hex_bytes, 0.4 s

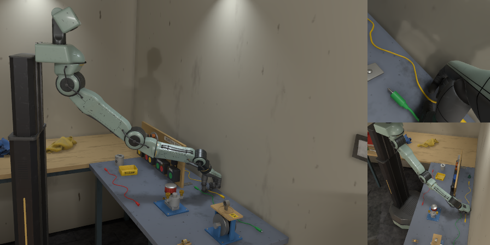R 197 832 1795, -1 100 0, 72 1 69, 8, tips 22 38 129, 24 77 131, 8 52 89, -13 49 79. Base. Camera 830, 2 24 97, 100 -7 0

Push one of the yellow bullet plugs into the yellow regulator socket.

800806834800800800F048008008008097F07F7800800800800800800800800800
